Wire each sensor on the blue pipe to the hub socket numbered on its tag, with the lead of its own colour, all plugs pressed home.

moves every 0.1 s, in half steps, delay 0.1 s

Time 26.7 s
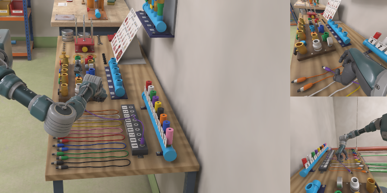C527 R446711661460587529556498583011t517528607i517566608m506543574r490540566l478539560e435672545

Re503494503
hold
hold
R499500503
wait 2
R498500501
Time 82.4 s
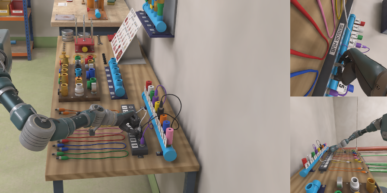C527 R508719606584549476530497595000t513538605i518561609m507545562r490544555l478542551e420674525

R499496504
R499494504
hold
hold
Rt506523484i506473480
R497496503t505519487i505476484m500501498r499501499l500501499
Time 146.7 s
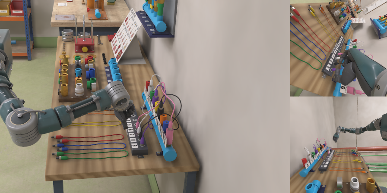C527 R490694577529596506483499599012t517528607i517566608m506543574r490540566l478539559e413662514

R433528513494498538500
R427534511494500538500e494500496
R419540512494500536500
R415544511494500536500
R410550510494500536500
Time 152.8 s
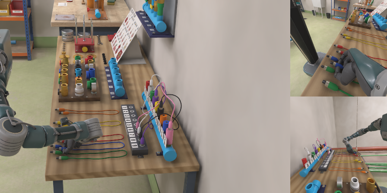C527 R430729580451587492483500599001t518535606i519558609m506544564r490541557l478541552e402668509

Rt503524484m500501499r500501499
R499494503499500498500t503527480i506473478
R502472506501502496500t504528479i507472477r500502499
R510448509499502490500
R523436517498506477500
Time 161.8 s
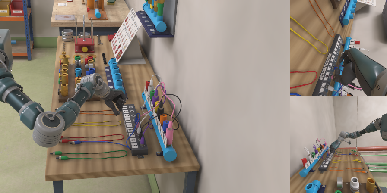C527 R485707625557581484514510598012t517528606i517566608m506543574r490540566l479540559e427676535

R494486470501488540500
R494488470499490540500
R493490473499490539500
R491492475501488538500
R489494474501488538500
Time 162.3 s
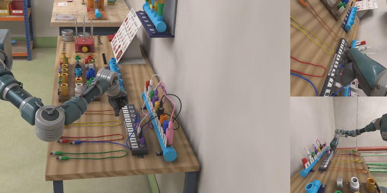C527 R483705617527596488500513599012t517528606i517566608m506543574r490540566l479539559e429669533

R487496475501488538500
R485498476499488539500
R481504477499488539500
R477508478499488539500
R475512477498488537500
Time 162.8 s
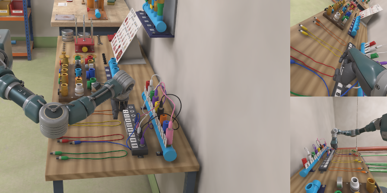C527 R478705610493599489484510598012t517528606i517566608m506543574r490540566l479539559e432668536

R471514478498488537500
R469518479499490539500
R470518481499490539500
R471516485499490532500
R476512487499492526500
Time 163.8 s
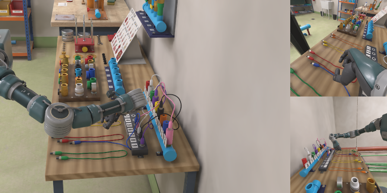C527 R467711603453587483468500595012t517528606i517566608m506543574r490540566l479539559e434671543

hold
R480506497
R463516490
R452522485
R450520486
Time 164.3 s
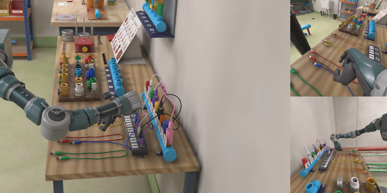C527 R463713601453587483468501595012t517528606i517566608m506543574r490540566l479539559e432673539

R450522486
R450522486
R450522486
R450522486e472500468
R453524487
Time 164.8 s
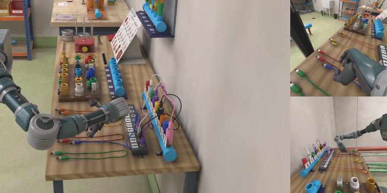C527 R450719596453587483468501595012t517528606i517566608m506543574r490540566l479539559e423675530

R456526488
R463530490
R472532493
R486522490501500502500
R499508485
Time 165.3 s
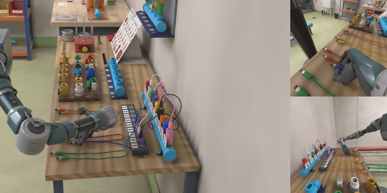C527 R441727593453587483468501595012t517528606i517566608m506543574r490540566l479539559e417676523

R505500483
R503498484
R501500491
R499504498
R498508507
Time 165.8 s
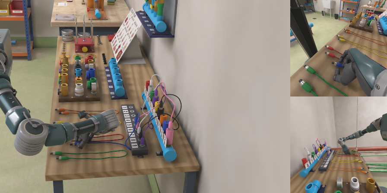C527 R442728590452586484468500595012t517528606i517566608m506543574r490540566l479539559e416676522

R495512510
R494508508
hold
R499500503
Rr500501500
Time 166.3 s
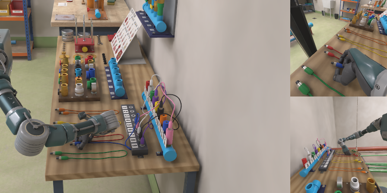C527 R441729591452586484468500595012t517528606i517566608m506543574r490540566l479539559e416677523

hold
hold
Rt500501501i500498500
Rt500505501i501495500
Rt500505500i501495500
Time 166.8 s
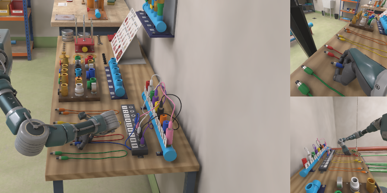C527 R441730591453587484468500595011t517528607i517565608m506543574r490540566l479539559e416677523

Ri501495500
Ri500495500
Rt500501500i500495500
Rt500499499i500497498
Rt501510494i502488493m500500498r500500498l500501499
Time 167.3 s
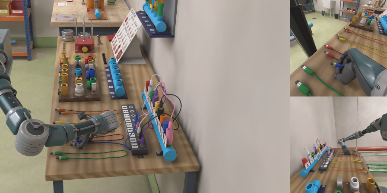C527 R441729591453587484468500595003t517532607i518559609m506543574r490540566l479539559e416677523

Rt502520489i504481487m500500497r500500497l501500497
Rt503524486i505479485m500500497l501501497
Rm500500497r500500497
Ri505479485m500500497r500500497l501500498
Rt502519489i504482488m500500497l500500498
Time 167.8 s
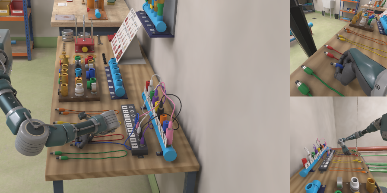C527 R441729591453587484468500595001t518534606i518558608m506543570r490540562l479540556e416677523

Rt503520488i505480487m500500497r500500497l500500498
Rt503522486i505478485m500500497l500500498
R496500501t503523484i505477483m500500497r500501497l500501498
R496488501t503521487i505479486m500500497l500501498
R498474501t502517490i504483489m500500497r500501497l500501498
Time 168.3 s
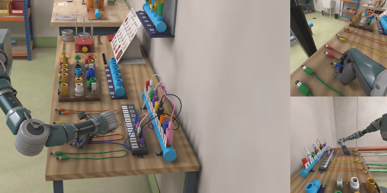C527 R441729591452586484468500595001t518534606i518557608m506543565r490541558l479540553e416677523

R498462501t501514492i503485491m500501498l500501498
R499460503r499501499
R499474503m500502500r499502499
R498490501
hold
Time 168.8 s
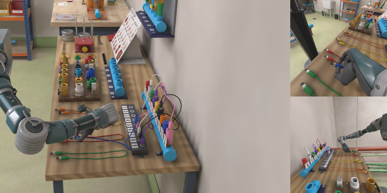C527 R441722591453587484468500595002t518534607i518557609m506545563r490542556l478542551e416675522

hold
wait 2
R501474502501500497500t502516491i504484490
R509446501502500493500t502517490i504483489
R526424501504502482500e506464487
R540418501506502470500
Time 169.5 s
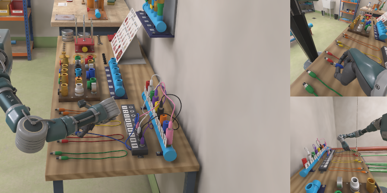C527 R443715591456588485468500595002t518534607i518557609m506546563r490543555l478542550e416673521

R549416500509504465500
R549418500508504463500
R551420499508504463500
R552420498510502463500
R557426499510502463500
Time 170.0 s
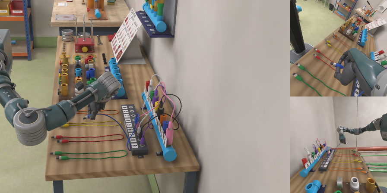C527 R458693591486599494472502596002t518534607i518557609m506546563r490543555l478542550e417663518

R564432501508502463500
R577442501508504463500t502519489i504481487
R587452499508504463500t503522487i505479485e519482512
R590458498509502465500t503524484i505477482
R593460499507502466500t504526481i506475479
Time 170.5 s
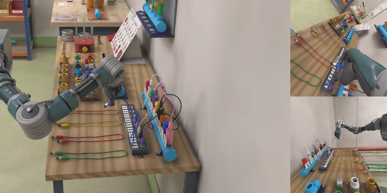C527 R480677591519598502475503597002t518534607i518557609m506546563r490543555l478542550e421658519

R594462501507502466500t504529479i507473477
R594462501509504465500
R593464499509504465500t504528479
R593464499507502466500
R593462499506502464500
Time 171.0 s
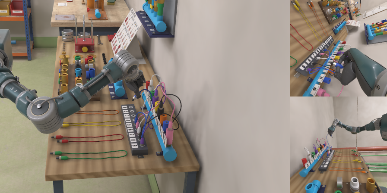C527 R506667591548587509478502598001t518535607i518558609m506546563r490543555l478542550e427657526

R594464501508504463500
R593466499508504463500e524494532
R589474498508502463500e519498529
R570510499508502463500
R545548501509504465500
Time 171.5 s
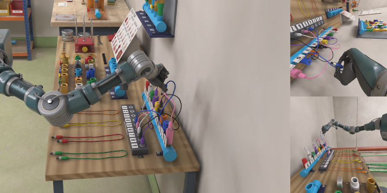C527 R532659591573567514481501598001t518535607i518558609m506546563r490543555l478542550e434656535

R516582498506504470500
R496594499507502476500
R489584500504500486500
R492560501502500493500
R497530503
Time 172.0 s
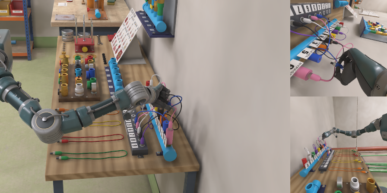C527 R536678590585550516483499598001t518535607i518558609m506546563r490543555l478542550e428671532

R497512503
hold
hold
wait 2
R496510501
R494520500
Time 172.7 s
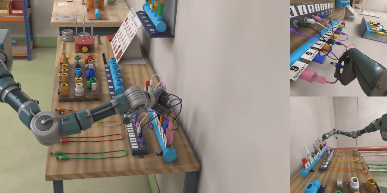C527 R536681590585549516483499598001t518535607i518558609m506546563r490543555l478542550e426674532

R493528498
R492526496
R495518498
R496510501
R499504504
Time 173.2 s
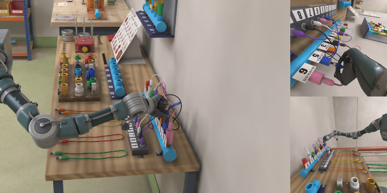C527 R535688589585550516483499598001t518535607i518558609m506546563r490543555l478542550e425677532

R503502508
R505502507
R505502507
R499500503
R494502500e498496494
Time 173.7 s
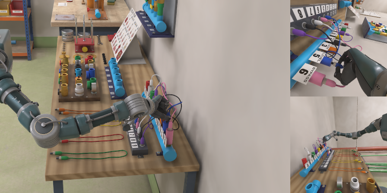C527 R536689590585550516483499598001t518535607i518558609m506546563r490543555l478542550e425677533

hold
hold
hold
hold
hold
hold
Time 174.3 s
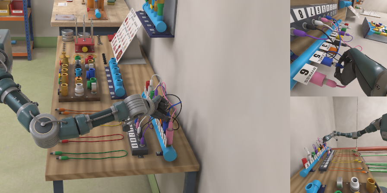C527 R536689590585550516483499598001t518535607i518558609m506546563r490543555l478542550e425676532

R492502501
R487504500
R489508500
R496512499
R497518497t504527479i507472475
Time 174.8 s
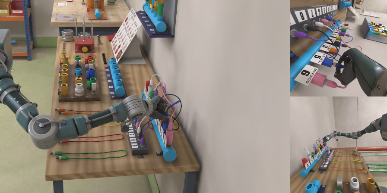C527 R535690590586549516483498598001t517535607i518558609m506546563r490543555l478542550e424677531

R495526498
R494532496
R495532493
R495534493
R495530491
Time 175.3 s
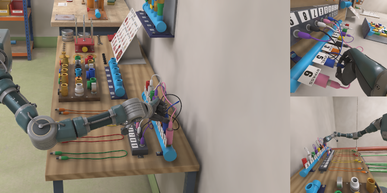C527 R535692589586548516483498598001t514537605i518560609m506546563r490543555l478542550e424678532

R495528493
R498526494
R498510501
R498496505
R498494505
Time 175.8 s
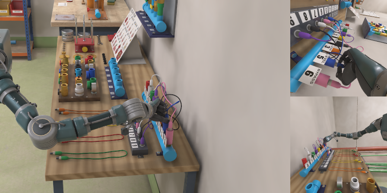C527 R535692589585549516483498598000t514538605i518561609m506546563r490543555l478542550e424678532

hold
hold
R496496501t505520487i505475484
R496494501t502507496i502490496
Rt500499500i500501500
hold
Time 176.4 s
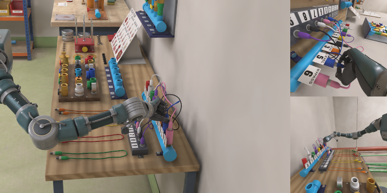C527 R535692589585550516483499598001t515537606i518560609m506546563r490543555l478542550e424678532

Rt499499499i499503499
Rt499498499i499502499
Rt500493501i499505499m500499502r500499501l500499501
Rt501492501i499505499m500499505r500497503l501497503
Rt503494501i500502499m500500506r500499505l500499504
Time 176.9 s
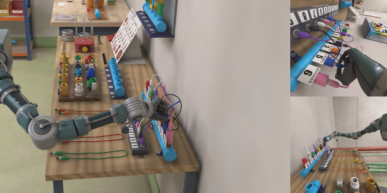C527 R535691589585549516483499598006t514533605i517564609m506545563r490543556l478541551e424678532

R495498504m500500506r500499504l500499503
Rm500500505r500500507l501500505
Rm500499504
Rm500499503l501500504
Rm500499502r500500502
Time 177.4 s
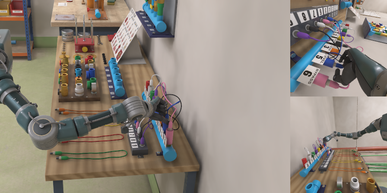C527 R535691589585550516483499598013t517528606i517566608m506544572r490540564l479539557e424678532

R485494501
R465482497
R440468492498500507500
R421458487497500520500
R416466491495500529500
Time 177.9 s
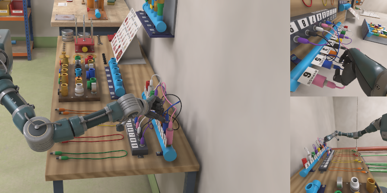C527 R528688588585551516483499598012t517528606i517566608m506543574r490540566l479539559e420676526

R422482500494500536500e484460467
R429500508494500538500
R434510511494500538500
R437516514494500538500
R437518514492500539500
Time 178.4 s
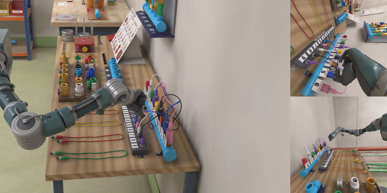C527 R508686588565575512483499599012t517528606i517566608m506543574r490540566l479539559e416667518

R439518513494500538500
R440520515494498538500
R440522515494498538500
R438522516494500538500
R437522514492500537500
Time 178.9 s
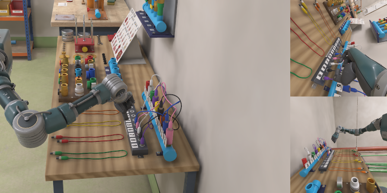C527 R492691590538592508483499599012t517528606i517566608m506543574r490540566l479539559e417666518

R437522514492500537500
R435528514494500538500
R429534515494500538500e497504499
R422540513494500538500
R415546511494500536500
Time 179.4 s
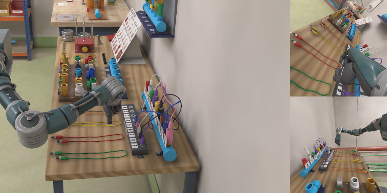C527 R472700593502600501483500599012t517528606i517566608m506543574r490540566l479539559e418667519

R412552510494500536500
R410554509494500536500
R412554508494500536500
R412554510494500536500
R421548511494500532500
